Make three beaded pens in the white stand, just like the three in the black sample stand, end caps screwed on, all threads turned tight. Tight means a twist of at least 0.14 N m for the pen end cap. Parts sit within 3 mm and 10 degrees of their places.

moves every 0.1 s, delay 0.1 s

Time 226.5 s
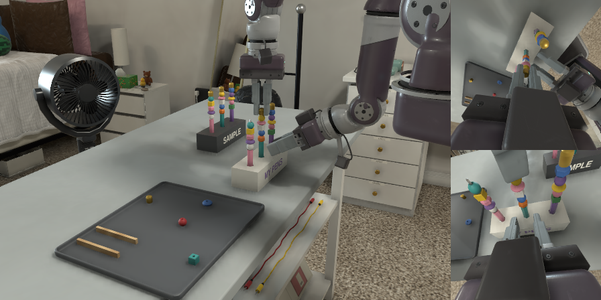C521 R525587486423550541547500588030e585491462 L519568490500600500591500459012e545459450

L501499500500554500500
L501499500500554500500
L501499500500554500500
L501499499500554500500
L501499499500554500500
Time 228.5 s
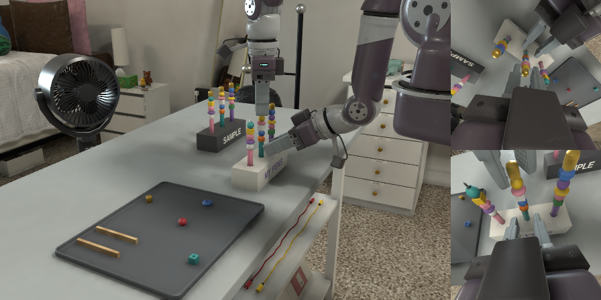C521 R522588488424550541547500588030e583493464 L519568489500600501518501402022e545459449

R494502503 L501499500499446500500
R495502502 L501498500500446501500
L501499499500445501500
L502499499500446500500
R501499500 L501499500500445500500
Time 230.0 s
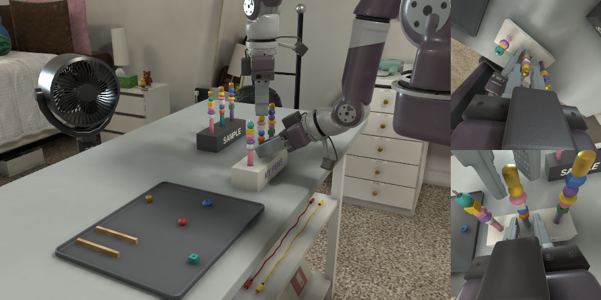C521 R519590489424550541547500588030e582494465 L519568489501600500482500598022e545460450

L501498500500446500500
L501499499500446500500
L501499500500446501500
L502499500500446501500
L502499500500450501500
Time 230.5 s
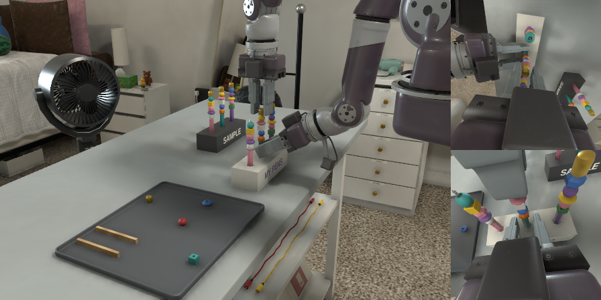C521 R519590489424550541547500588030e582494465 L519568490500600500407500535022e545459450

L501499500500468500500
L501499500500489500500
hold
R501499500500500500470 L501499499500500500478
hold
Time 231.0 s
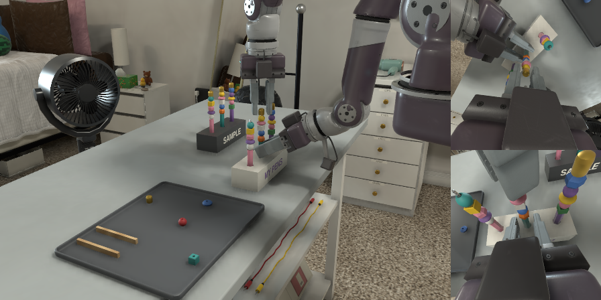C521 R519590489424550541547500588025e582494465 L519568490500600500400500497022e545459450

hold
hold
L501499500500504500500
L501499500500524500500
L501499500500544500500
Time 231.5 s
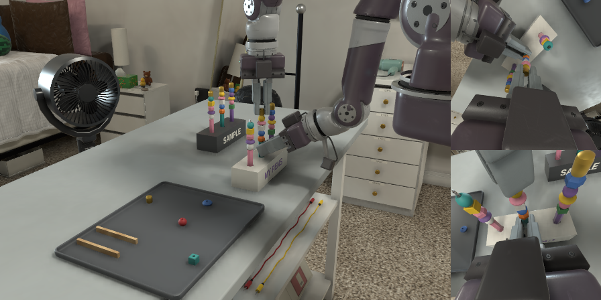C521 R519590489424550541547500588011e582494465 L519568490501600500400501505012e545459450

L501499500500552500500
L501499500501554500500
L501499500501555500500
L501499500500555499500
L501499500500554499500
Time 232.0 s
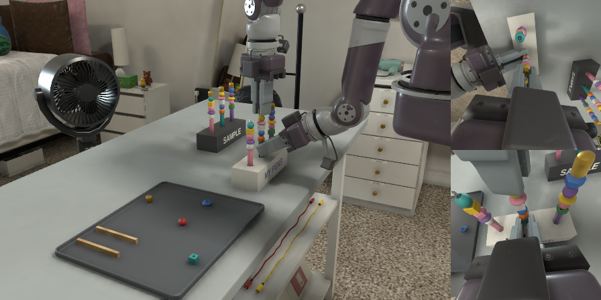C521 R519590489424551541548500588011e582494465 L519568490500600500450500587012e545459450

L501499500500554500500
R501499499501500501500 L501499500500554500500
L501499500500555499500
L501499500500554499500
L501499500500554500500
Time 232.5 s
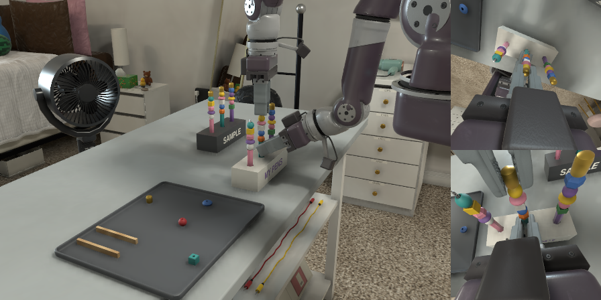C521 R519590489424551541548500588011e582494465 L519568489500600500550500586012e545459450

L501499500500554500500
L501499500500554500500
L501499500500554500500
L501499501500554499500
L501499501500555499500
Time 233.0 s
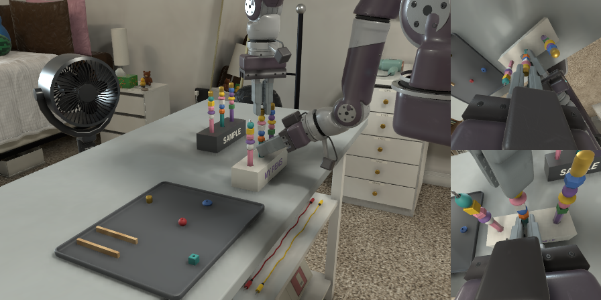C521 R519590489424550541548500588011e582494465 L519568489500600499600500500012e545459450

L501499500501554500500
L501499500501554500500
L501499500500555499500
L501499501500554499500
L502499501501550500500
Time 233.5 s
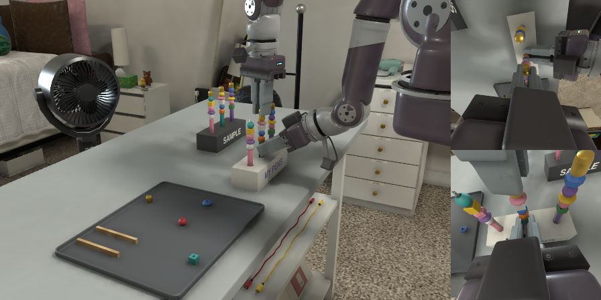C521 R519590489424551541548500588011e582494465 L519568489500600499551500414012e545459450

L502499500501532500500
hold
hold
hold
L501499500500477500510
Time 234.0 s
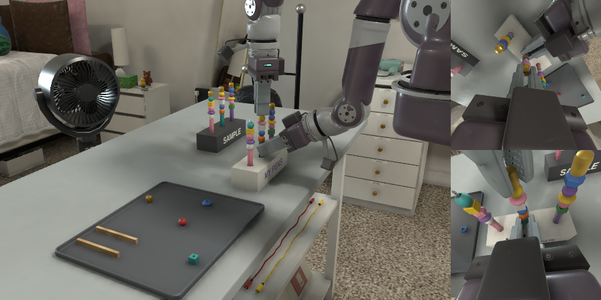C521 R519590489424550541548500588011e582494465 L519568489499600500515500401012e545459450

L501499500500453500500
L502499500500445500500
L501499500500445500500
L501499499500447500500
L501499499500446500500
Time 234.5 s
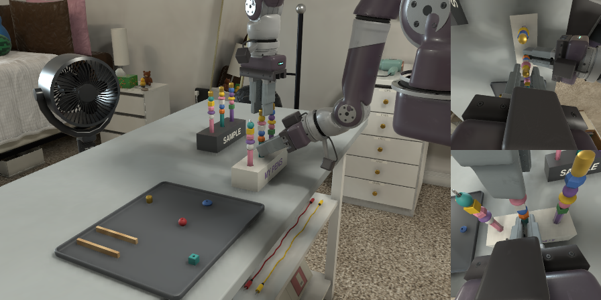C521 R519590489424550541548500588011e582494465 L519568490499600500585501447022e545459450

L501499499500446500500
L501499500500446500500
L501499500500446500500
L501499500500446500500
L501499499500445500500
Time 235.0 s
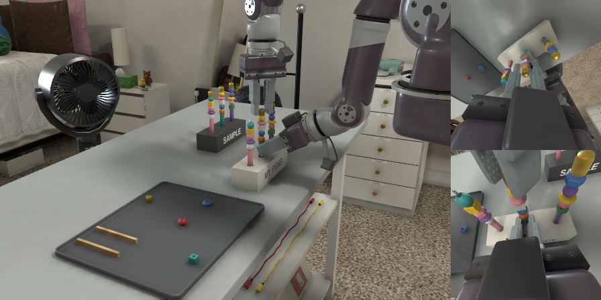C521 R519590489424550541548500588011e582494465 L519568490500600500589500547022e545459450

L501499499500445500500
L501499499500445500500
L501499500500446500500
L501499500500446500500
L501499500500446500500
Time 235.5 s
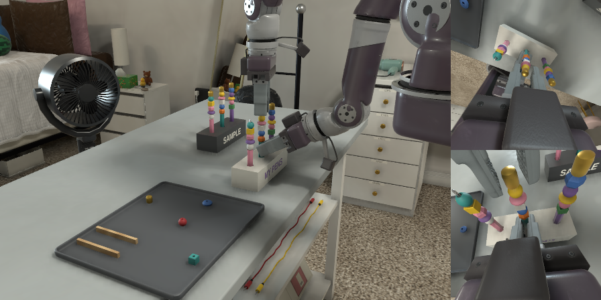C521 R519590489424550541548500588011e582494465 L519568490500600500504500600022e545459450

L501500500500446500500
L501500500500445501500
L501499499499445501500
L502498499500445500500
L501499500500446500500
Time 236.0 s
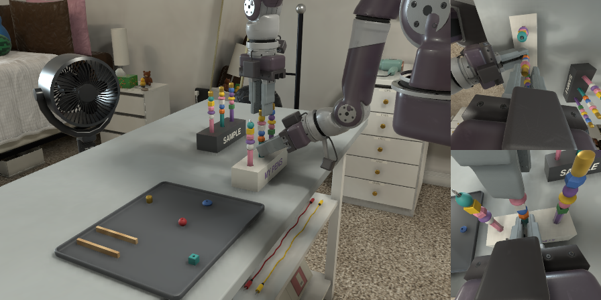C521 R519590489424550541548500588011e582494465 L519568490500600500416500554022e545459450

L501499500500449501500
L501499500500468501500
hold
L501499499500499500500
L501499499500500500478
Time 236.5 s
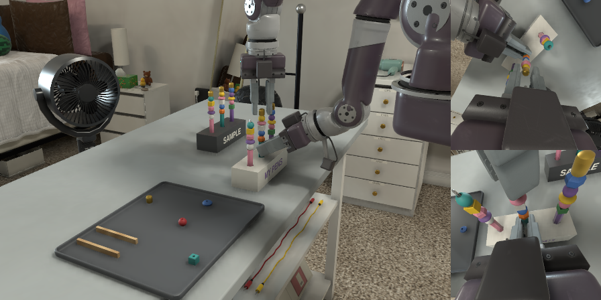C521 R519590489424550541548500588011e582494465 L519568490500600500400500497022e545459450

L501499500
hold
hold
L501499500500504500500
L501499500500524500500
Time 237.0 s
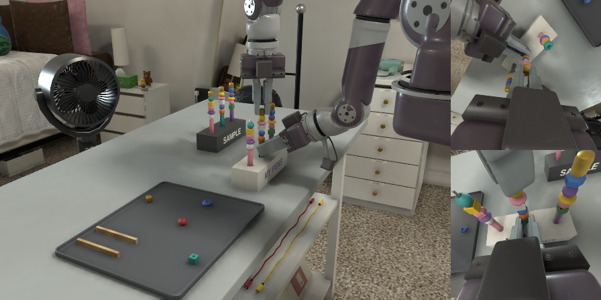C521 R519590489424550541548500588011e582494465 L519568490500600500400500498012e545459450

L501499500501544500500
L501499500501553500500
L501499500500554500500
L501499500500554499500
L501499501500554499500
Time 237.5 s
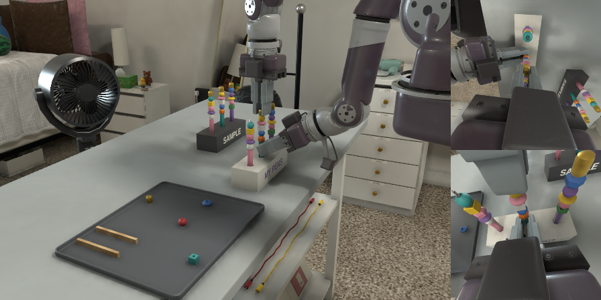C521 R519590489424550541548500588011e582494465 L519568490500600500434500575012e545459450

L501499500500554500500
L501499500501555500500
L501499500501555499500
L500499501500554499500
L500499501500554500500
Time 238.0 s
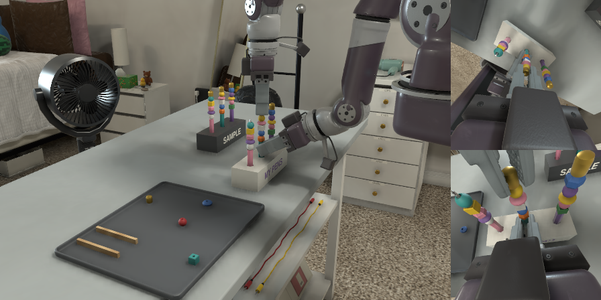C521 R519590489424551541548500588011e582494465 L519568489500600500531500595012e545459450

L501499501501554500500
L501499501501554500500
L501499501500555500500
L501499501500554500500
L501499501501554499500
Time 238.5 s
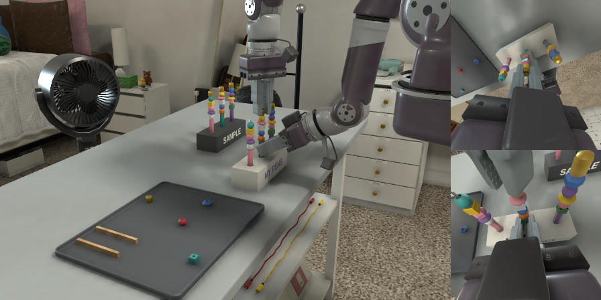C521 R519590489424551541548501588011e582494465 L519568489500600499598501521012e545459450

L501499501501554499500
L501499501501554500500
L501499501501554500500
L501499501500555500500
L501499501500555500500
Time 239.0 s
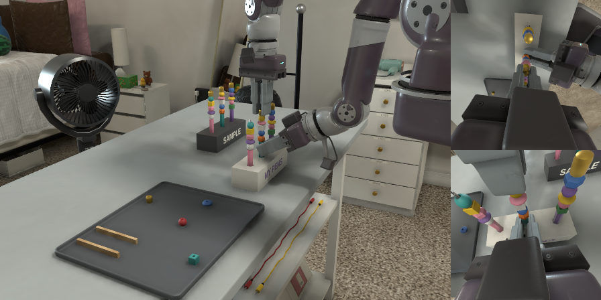C521 R519590489424551541548500588011e582494465 L519568490500600500567500426012e545459450

L502499500501554499500
L502499500501554499500
L502499500500551500500
L502499500500532500500
hold
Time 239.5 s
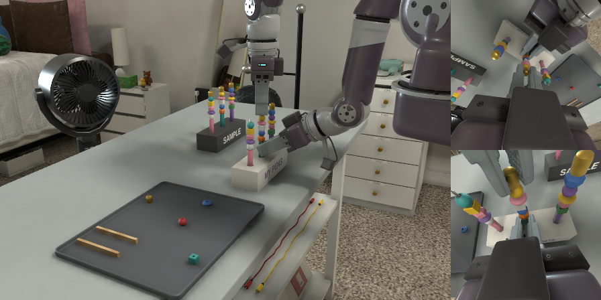C521 R519590489424550541548500588011e582494465 L519568490499600500477500403012e545459450

L501499500
hold
L501499500500496500510
L502499500500478500500
L502499500500458500500
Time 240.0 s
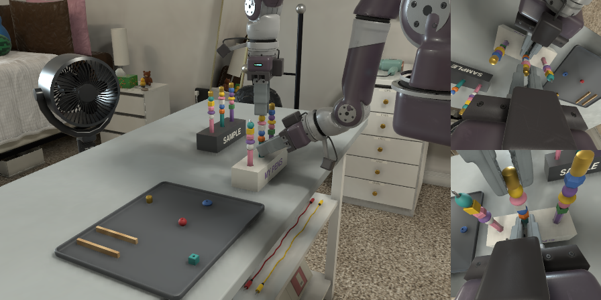C521 R519590489424550541548500588011e582494465 L519568490500600500479500402022e545459450

L501499499500448500500
L501499499500447500500
L501499500500448500500
L501499500500448501500
L501499499499448501500
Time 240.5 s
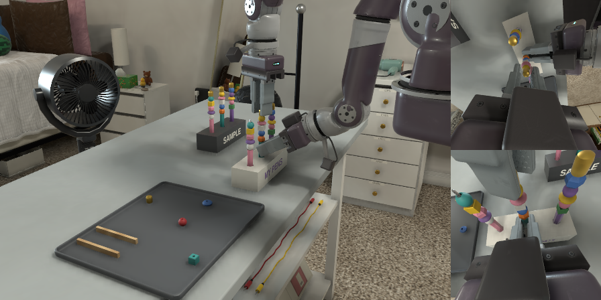C521 R519590489424550541548500588011e582494465 L519568490500600500569500428022e545459450

L501499499499447500500
L501499500500448500500
L501500500500448500500
L501499499500448500500
L501499499500448501500
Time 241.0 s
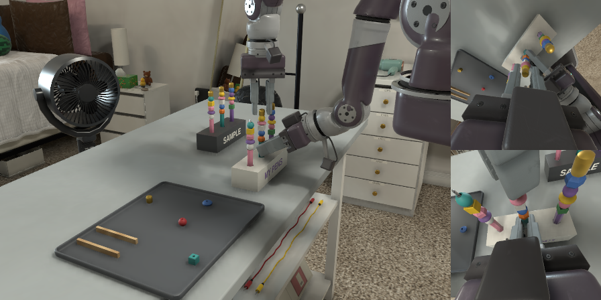C521 R519590489424550541548500588011e582494465 L519568490500600499598500520022e545459450

L501499500500449501500
L501499500500448500500
L501499500500448500500
L501499499500448500500
L501499499500447500500
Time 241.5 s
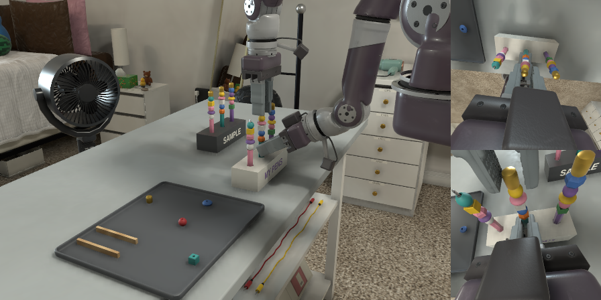C521 R519590489424550541548500588011e582494465 L519568490500600500536500593022e545459450

L501499500500449501500
L501499500500448501500
L501499500500451500500
L501499499500470500500
L501499499500489500500
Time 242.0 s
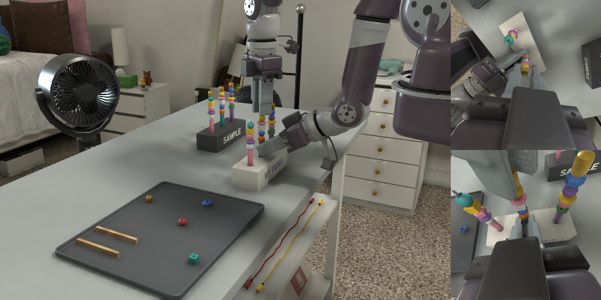C521 R519590489424550541548500588011e582494465 L519568490501600500447501585022e545459450

hold
L501499500500501500478
hold
hold
hold
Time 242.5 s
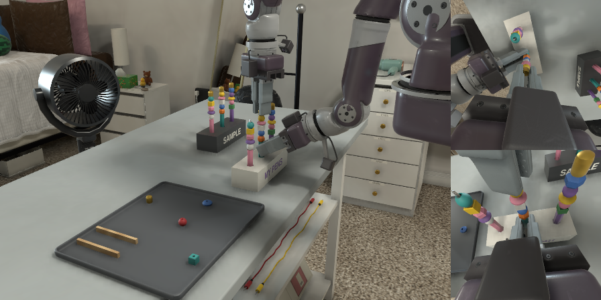C521 R519590489424550541548500588011e582494465 L519568490501600500444501583012e545459450

L501500500500503501500
L501500500501522500500
L501499500501543500500
L501499500500551500500
L501499501500552500500
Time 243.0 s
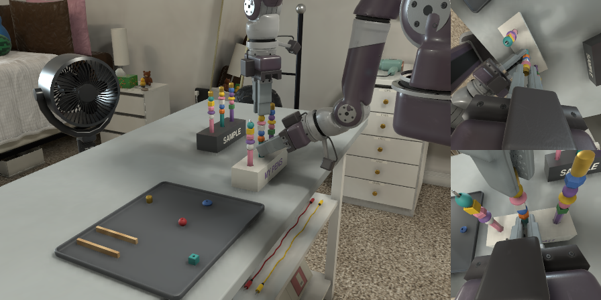C521 R519590489424550541548500588011e582494465 L519568490500600500485500599012e545459450

L501499501501553500500
L501499500501553500500
L501499500500553500500
L501499501500553499500
L501499501500553499500
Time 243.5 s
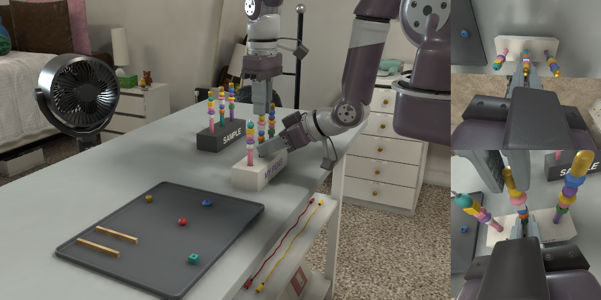C521 R519590489424550541548500588011e582494465 L519568490500600499576500565012e545459450

L501499501501550500500
L501499500501539500500
L501499500500525500500
L501499500500519500500
R501499500500500500500 L501499500500493500500
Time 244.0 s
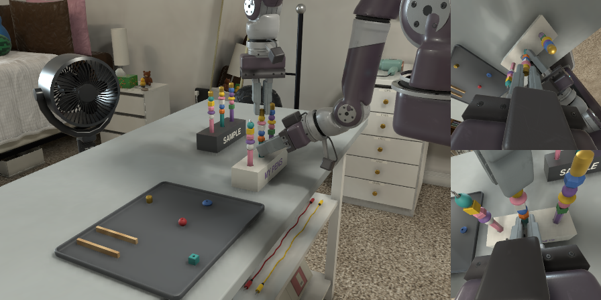C521 R519590489424550542548500588011e582494465 L519568490500600499600500500012e545459450

hold
hold
hold
hold
L501499499500514500500
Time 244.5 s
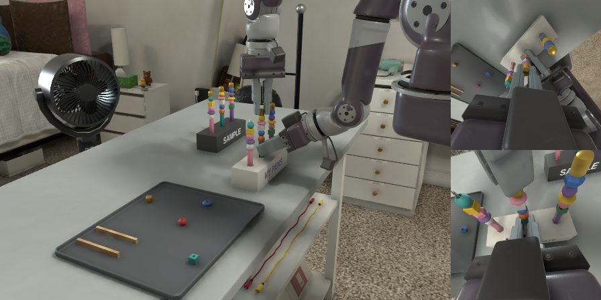C521 R519590489424550541548500588011e582494465 L519568490500600499600500509012e545459450

L501499500500528500500
L501499499500533500500
L501499500501531500500
L501499500500520500500
hold
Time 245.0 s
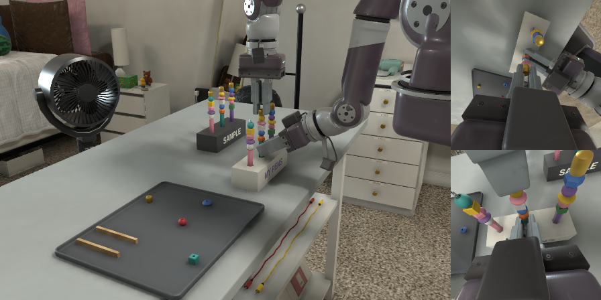C521 R519590489425550542549500587011e582494465 L519568490500600499592500461012e545459450

hold
R501499499500499500519 L501499499501500500513
hold
hold
hold
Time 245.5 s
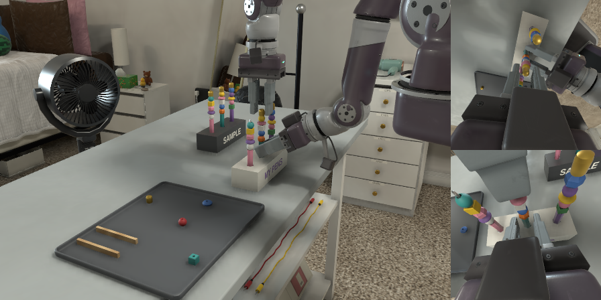C521 R519590489424550541548500588030e582494465 L519568489500600500592500460025e545459450

R502499500 L502497500
R508496496 L502488500
R515493492 L499479499
R517493491 L488480492500494500500
R514494492 L475488484499487500500
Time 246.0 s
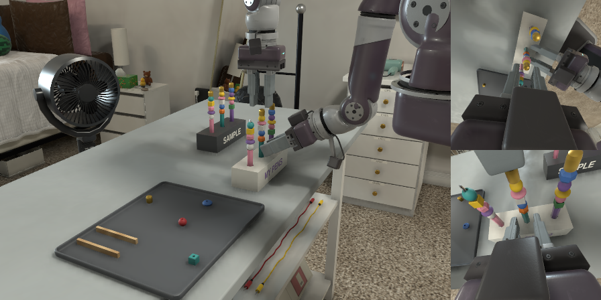C521 R524588487424551541548500588030e584491463 L517561488500600500593500463025e545456446

R507497496 L467495481499484500500
R501499499 L464499480500483501500
L465503479500482501500
L466506479500482501500
L468511480500482501500
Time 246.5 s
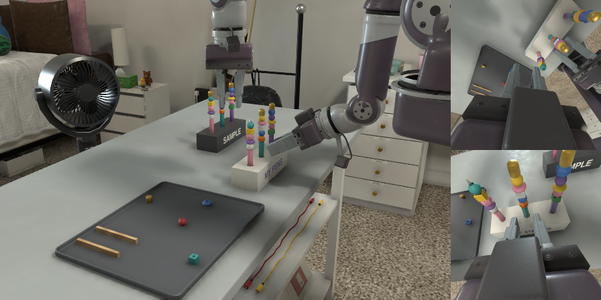C521 R525587486424551541548500588030e584490462 L497561477500600500600500495025e535458441

L469516481500482501500
L472521483499483501500
L473525484499482501500
L474527485500482501500
L474529484500482501500
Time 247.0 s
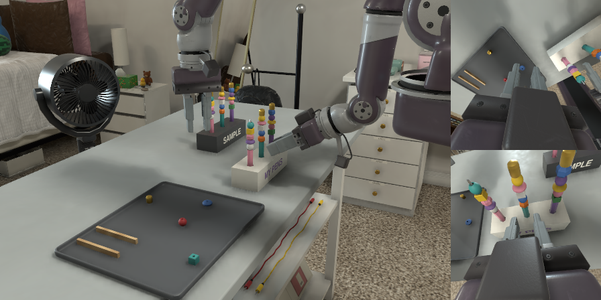C521 R525587485424551541548500588030e584490462 L481574468501600500596500529025e522469439

L474529484500482501500
L474529484500482501500
L474529485500483501500
L474528485500483501500
L476527485500483502500
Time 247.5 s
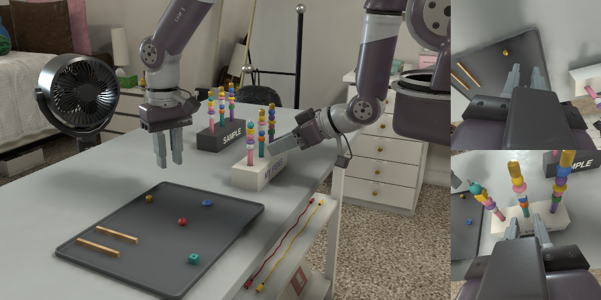C521 R525587485424551541548500588030e585490462 L465590459501600500581499559025e511486436

L479524487500485502500
R502499500 L484519490500489501500
L490512494500493501500
L495505497500496501500
L499500500
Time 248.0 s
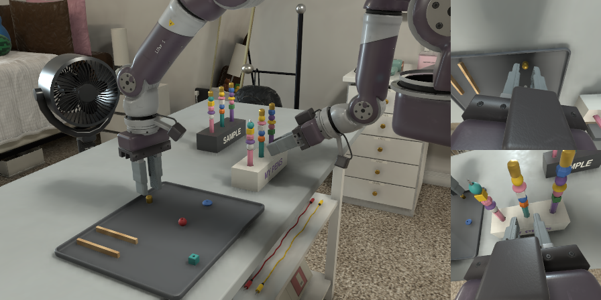C521 R525587485424551541548500588030e585490462 L457599455501600500568500573025e506497433

hold
hold
hold
hold
L502506500
L502513500
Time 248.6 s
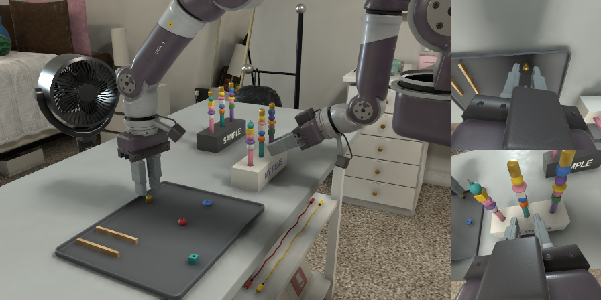C521 R525587485424550541548500588030e585490462 L457600455500600500568500573025e506498433

L501513500501499501500
L501509500
L501504500
hold
hold
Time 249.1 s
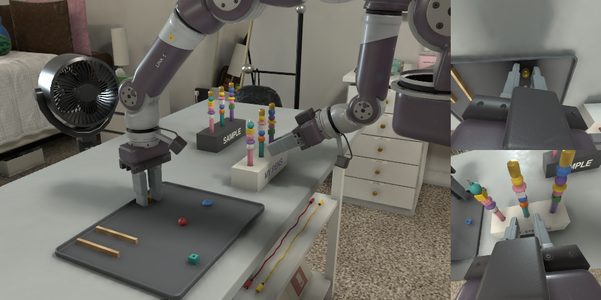C521 R525587485424551541548500588030e585490462 L457605455499600501568500574025e505502433

L501498500500500500475
hold
hold
L502499500
L502497500
L503487501
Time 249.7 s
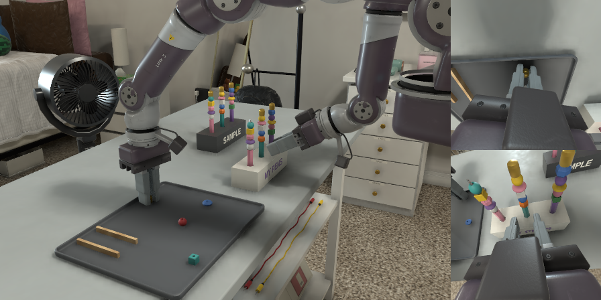C521 R525587485424551541548500588030e585490462 L457605455500600501568500574012e505502433

L506475502
L516466507500498500500
L528462511499496499500
L534461513499495499500
L537461514500495499500
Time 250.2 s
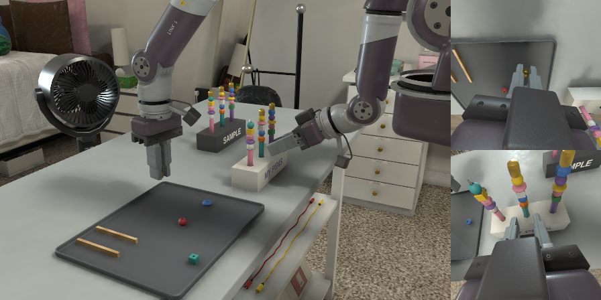C521 R525587486424550541548500588030e585490462 L467588459499600500564501577012e513482435

L538461515500495499500
L537462514499495499500
L536462514499495499500
L538463515500495499500
L541467516500495499500
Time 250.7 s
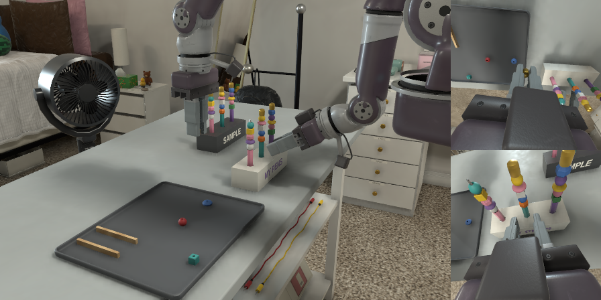C521 R525587485424550541548500588030e584491462 L487567467498600500556501583012e528461437

L543473517500495499500
L544484518500495499500
L542494517500495499500
L531501513500496499500
L520504508
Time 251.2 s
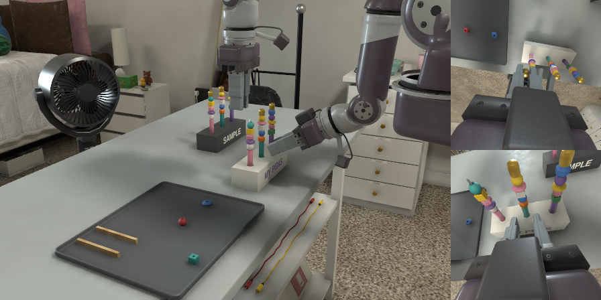C521 R526587486424550541548500588030e584491462 L508561476499600500549501587012e542453440

L510503503500499499500
L504501501
hold
hold
hold
L502501500
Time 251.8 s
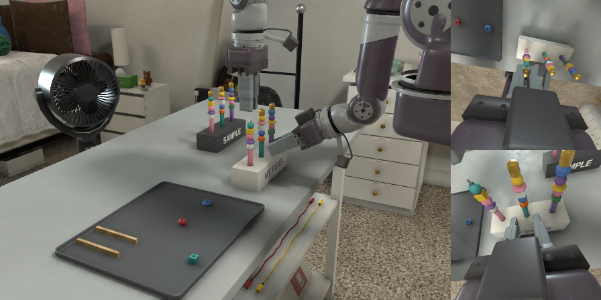C521 R525587485424550541548500588030e584490462 L511562477500600500548500588012e542454440

L502503499
L502504499
L503504500
L503503500
L502503500
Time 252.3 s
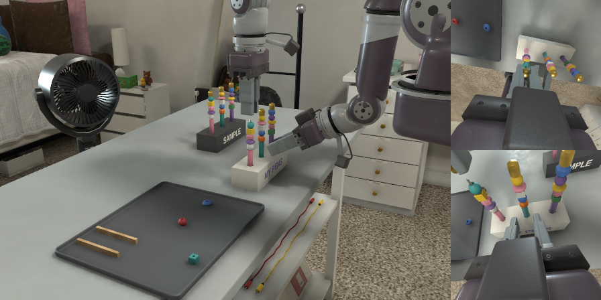C521 R525587485424551541548500588030e585490462 L512564476500600500548500588012e542455441

L502504500
L502504500
L502504500
L502504499
L501503499
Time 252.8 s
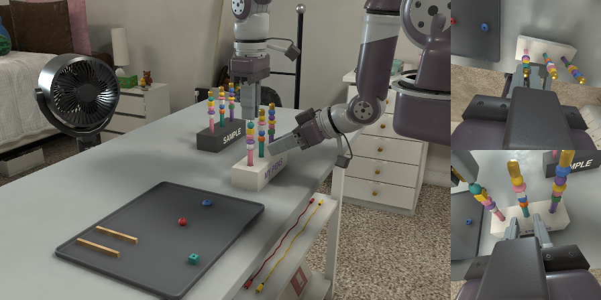C521 R525587485424551541548500588030e584490462 L512567476500600500548500588012e541456442

L501502500
L501502500
L502503500
L501499500
L501499499
